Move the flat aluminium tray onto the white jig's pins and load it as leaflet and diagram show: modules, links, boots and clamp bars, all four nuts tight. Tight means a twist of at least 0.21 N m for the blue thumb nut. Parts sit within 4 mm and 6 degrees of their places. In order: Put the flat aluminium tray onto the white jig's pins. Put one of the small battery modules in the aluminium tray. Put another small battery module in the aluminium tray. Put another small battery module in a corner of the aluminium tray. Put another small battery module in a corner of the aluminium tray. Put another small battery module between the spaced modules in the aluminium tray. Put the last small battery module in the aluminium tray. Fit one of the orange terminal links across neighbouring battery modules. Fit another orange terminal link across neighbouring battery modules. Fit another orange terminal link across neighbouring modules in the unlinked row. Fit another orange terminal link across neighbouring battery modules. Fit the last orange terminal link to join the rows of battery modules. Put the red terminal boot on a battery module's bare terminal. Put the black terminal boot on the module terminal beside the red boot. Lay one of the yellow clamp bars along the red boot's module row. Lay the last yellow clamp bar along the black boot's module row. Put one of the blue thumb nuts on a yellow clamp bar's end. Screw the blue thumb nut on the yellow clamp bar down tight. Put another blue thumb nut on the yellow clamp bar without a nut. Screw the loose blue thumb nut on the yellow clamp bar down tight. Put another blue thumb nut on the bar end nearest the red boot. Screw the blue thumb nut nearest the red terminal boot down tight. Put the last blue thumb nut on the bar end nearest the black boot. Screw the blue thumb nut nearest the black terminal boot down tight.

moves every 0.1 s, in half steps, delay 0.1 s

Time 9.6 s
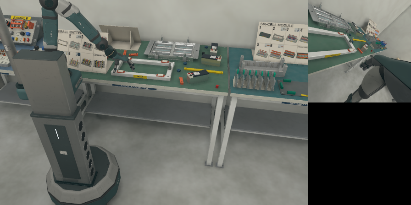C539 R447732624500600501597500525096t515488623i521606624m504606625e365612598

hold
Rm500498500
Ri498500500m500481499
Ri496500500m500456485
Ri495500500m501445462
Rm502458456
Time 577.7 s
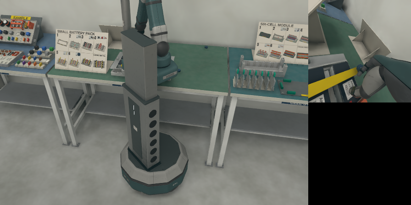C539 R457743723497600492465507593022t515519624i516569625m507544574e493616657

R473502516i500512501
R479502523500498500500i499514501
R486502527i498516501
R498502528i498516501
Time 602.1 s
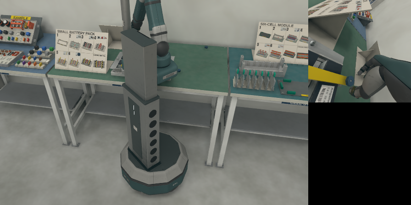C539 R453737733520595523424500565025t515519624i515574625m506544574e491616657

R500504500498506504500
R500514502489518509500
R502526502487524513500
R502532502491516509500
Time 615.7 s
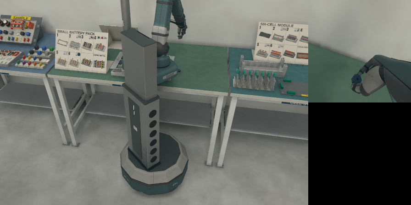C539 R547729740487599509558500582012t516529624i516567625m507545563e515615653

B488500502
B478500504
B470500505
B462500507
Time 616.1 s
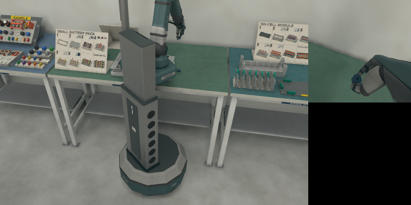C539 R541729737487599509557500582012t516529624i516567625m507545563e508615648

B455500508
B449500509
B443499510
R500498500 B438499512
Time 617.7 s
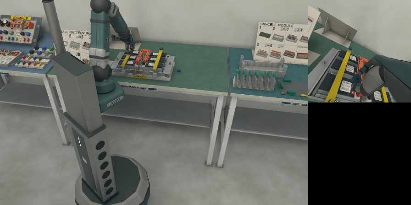C539 R449729674486599507547500588012t516529624i516567625m507545563e427615583

B475500504
B483500503
B492500502
hold
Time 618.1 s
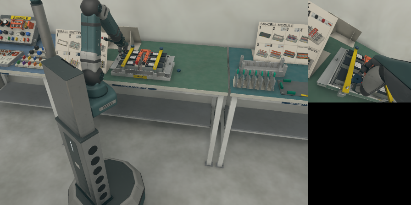C539 R441729668486599507546500589012t516529624i516567625m507545563e422615578

hold
R502518500
R502532500
R502536500
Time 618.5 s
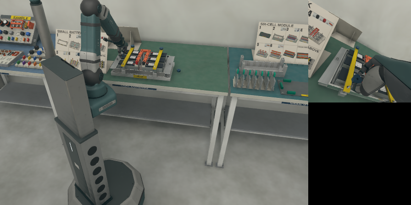C539 R441730668486599507546500589012t516529624i516567625m507545563e422615579

R502528500
R502516498
hold
hold
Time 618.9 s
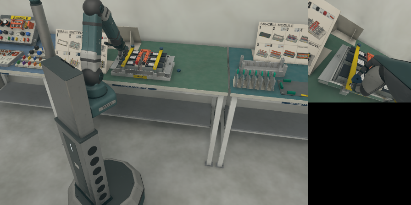C539 R441736668486599507546500589012t516529624i516567625m507545563e423617583

hold
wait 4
R498508498
R496514499
R498516500
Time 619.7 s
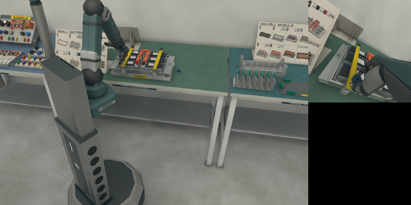C539 R441738668486599507546500589012t516529624i516567625m507545563e423617584

R500512500
R500512500
R500514500t503511497
R500516500
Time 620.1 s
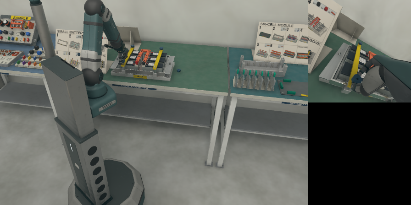C539 R441741668486599507546500589012t516529624i516567625m507545563e424618586

R500518500
R500512500
hold
hold
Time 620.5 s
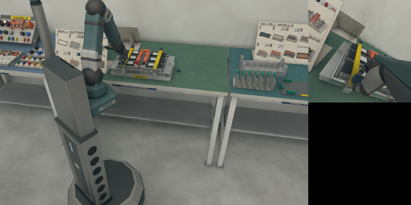C539 R441743668486599507546500589012t516529624i515567625m507545563e425619589

R498502500t501508498i500492498
Rt500503499i500497499
Rt500499500i500501500
Rt501497500i501503500
Rt501495500i501505500
Rt500491500i500506500m500499505
Rt499493501m500498507
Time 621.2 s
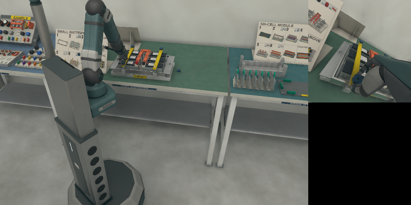C539 R440744668486599507546500589020t517524624i516573625m507544564e425619589

Ri499501501m500498508
Rt499499500m500500506
R499494496493502503500m500501504
R498492489489504506500m500501503
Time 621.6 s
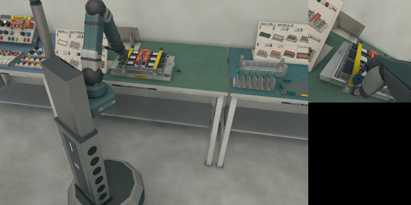C539 R440744668486599506546501589024t516519625i515574626m507543572e425619589

R503494484491506504500
R510498480i500500499
R509500475498504500500i500499499
R503500474i500497499
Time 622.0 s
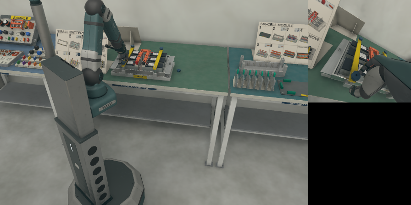C539 R441743664483599502549507587025t515520624i515577625m507543574e425618587

R497500475i500495500
R489502475i501494500
R480500479500496500500i501493500
R474500488500494500500i502492499
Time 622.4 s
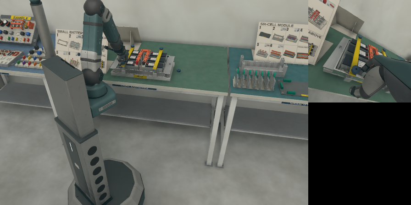C539 R441743659483599502549507587026t515520624i514578625m507543574e424617584

R471500502500494500500i502493499
R467500514500492500500i503493500
R472500525500492500500i502499501
R484502529500494500500i501504501
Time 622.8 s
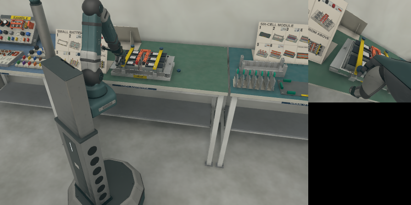C539 R435742659483599501545507589020t515520624i516566624m507543574e422617583

R496504530i500508501
R506504530500500500500i499511502
R516502524500502500500i498515503
R525502517500504500500i498518503
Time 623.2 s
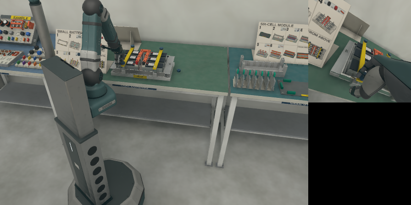C539 R435742665483599501544507590018t515520624i518563624m507543574e423618587

R531502507500506500500i498519502
R533502497500508502500i497516501
R525500487500508502500i497507499
R515500485500506500500i499497499
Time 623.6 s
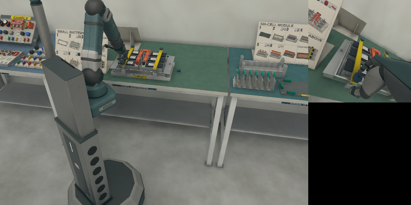C539 R441743665483598501548507587028t515520624i515583626m507543574e424619587

R510500482i500492499
R507500477
R497500475i500495500
R488500477i500495500
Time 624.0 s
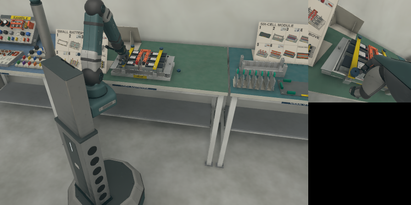C539 R442743661483599502549507587026t515520624i515579625m507543574e425618585

R479500483500496500500i501493500
R473502490500494500500i502492500
R471502502500492500500i503492500
R467502514500492500500i503492500
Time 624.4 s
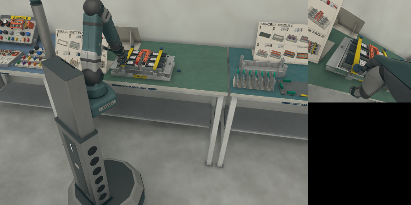C539 R439743658483599502548507587024t515520624i514575625m507543574e423617583

R470502527500492500500
R483502533i501504501
R495502532i500508501
R504502529i499513501
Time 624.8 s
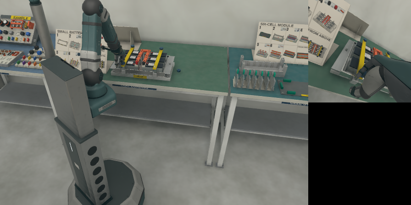C539 R434743663483599501544507590017t515520624i517561624m507543574e422618586

R516502524500502500500i498516502
R525502517500504500500i498520502
R531502508500506500500i497523503
R535502499500508500500i497523502
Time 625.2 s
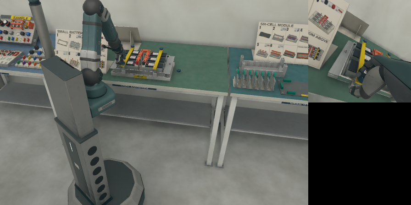C539 R437743667483599501546507589025t515520624i518576625m507543574e424619588

R529500488i497511500
R518498483500506500500i499497500
R508500481i500491500
R504500478500502500500i500490500
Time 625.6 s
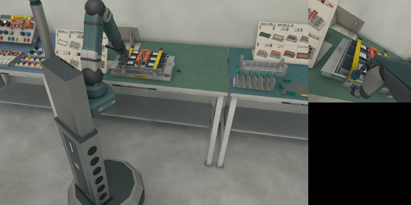C539 R441743663483599502549507587027t515520624i515581626m507543574e425618586

R497500475
R489502475500498500500i500494499
R479502481498496500500i501493499
R473500490498494500500i502492499
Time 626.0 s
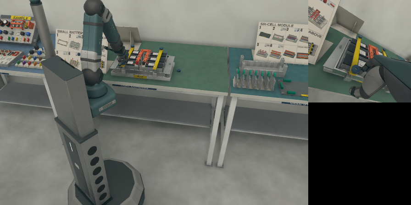C539 R440743659483599502549507587026t515520624i513578625m507543574e424617583

R471500504500492500500i502493500
R468500516500492500500i502495500
R474500525500494500500i502500501
R485502532500496500500i501505501
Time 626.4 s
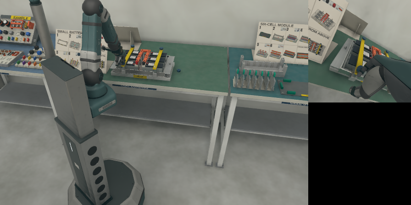C539 R435743660483599501545507589019t515520624i516565624m507543574e422617584

R495504532i500508501
R506502530i499512502
R517502524500502500500i499516502
R525502515500506500500i498520503
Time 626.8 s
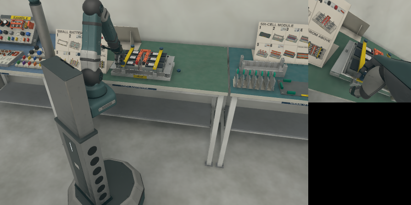C539 R435743665483599501544507590018t515520624i518562623m507543574e423618587

R531502507i498522502
R533502497500508500500i496517501
R525500487
R516500483500506500500i499495500
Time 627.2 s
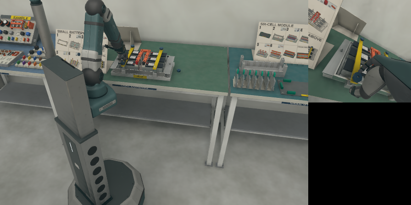C539 R441743665483599502548507587029t515520624i515585626m507543574e425619587

R508500481i500491500
R504500478i500491499
R497500477
R486502477i501494499
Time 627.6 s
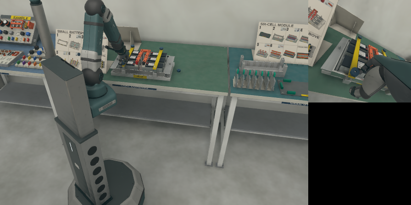C539 R442743661483599502550507587026t515520624i514578625m507543574e424618585

R479500483500496500500i501494500
R473500492498494500500i502494500
R469500504498492500500i502493500
R466502516500492500500
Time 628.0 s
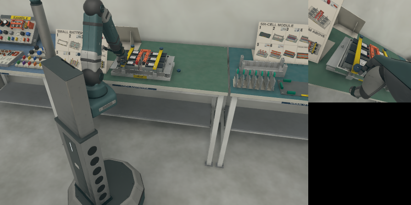C539 R438743658483599501547507588022t515520624i514571625m507543574e423617583

R472502527500492500500i502500501
R485502532500494500500i501505501
R497502532i501509502
R506502530500500500500i500513502
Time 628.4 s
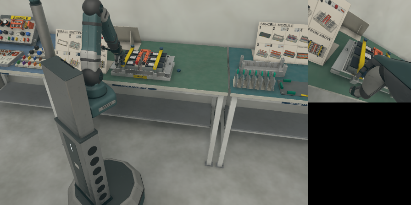C539 R434743663483599501544507590017t515520624i517561623m507543574e422618586

R517502524500504500500i499517502
R525504515i498520502
R521502508500504500500i496519502
Ri496512500
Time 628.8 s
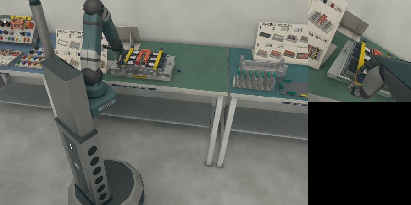C539 R438744667483599501545507589027t515520624i517580626m507543574e424619588

Ri498501500
Ri500494499
R500500500i501492500
Ri501494500
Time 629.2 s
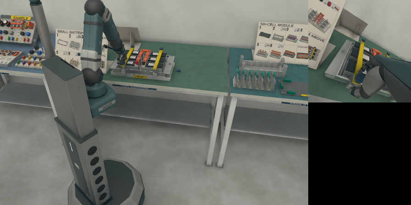C539 R438743666483599501546507589026t515520624i515578625m507543574e424619588

R500500498i500495500
R507500497500502500500
R515500495500504500500i500495499
R518502490500504500500i500494499
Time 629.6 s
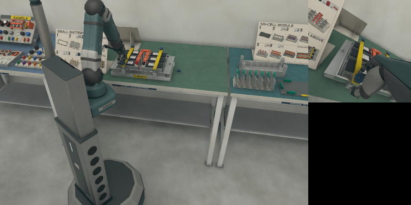C539 R439743666483599501547507588025t515520624i515577626m507543574e424619588

R516502483500504500500
R511500478500504500500i500494500
R507500477i500494500
R499500475
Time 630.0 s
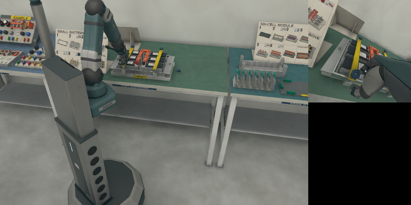C539 R442743663483599502549506587025t515520624i515577626m507543574e425618586

R493500476i501492499
R484500478i501492499
R481500484498496500500i501492499
hold
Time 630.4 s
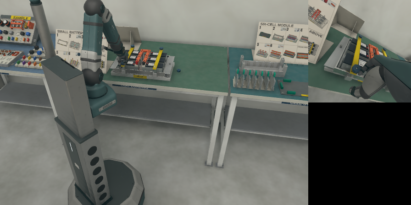C539 R440744658483599502548507587023t515520624i515571625m507543574e424617584

R494500501i501498500
R496500501i501500500
Ri501502500
R496500501500500500500i501503500
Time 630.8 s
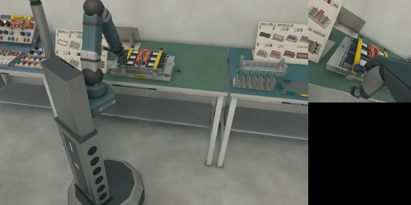C539 R439743658483599501548507587022t515520624i515570625m507543574e423617583

Ri501503501
Ri501504501
R491500504500498500500i501504501
R482500507500496500500i501505500
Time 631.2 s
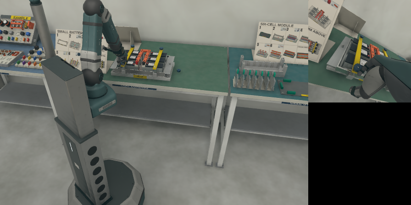C539 R439743658483599501548507587022t515520624i515571625m507543574e423617583

R477500512500494500500i501506501
R476500519500492500500
R482502527i500509501
R490502531500496500500i500512501
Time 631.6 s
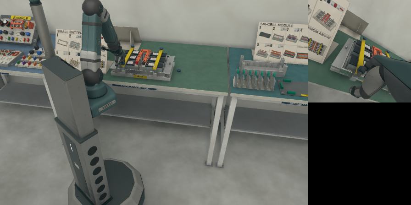C539 R435743659483599500545507589020t515520624i516567625m507543574e422617584

R500502531i499514501
R510502529i498516501
R520502522500504500500i498518501
R524502513500506500500i498515501
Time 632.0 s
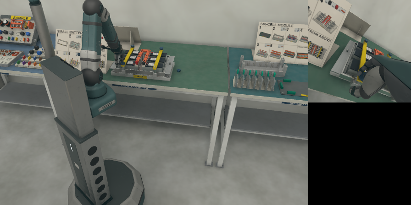C539 R435744665483599500544507590026t515520624i517578625m507543574e423619588

R519500506i497508500
Ri498498500
Ri500491500
Ri501490500
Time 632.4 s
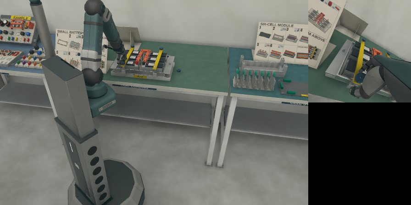C539 R438744666483599501545507589028t515520624i514581626m507543574e424619588

hold
R500500500i500495499
R504500499500502500500i500495499
R511500496500504500500i500494499
R516500491500506500500
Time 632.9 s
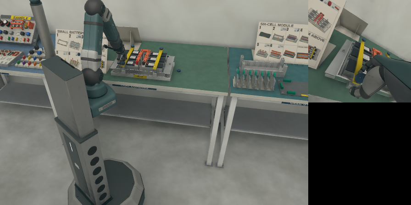C539 R438744667483599501546507589026t515520624i515577625m507543574e424619588

R519500486500506500500i500494500
R516500481500504500500
R509500477500504500500i500493499
R503500476
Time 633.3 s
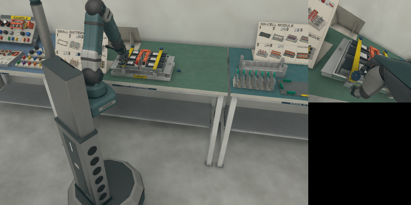C539 R441744664483599502549507587025t515520624i515577626m507543574e425618587

R497500475i501492499
R488500477500498500500
R481500482500496500500
R482500488i502492499
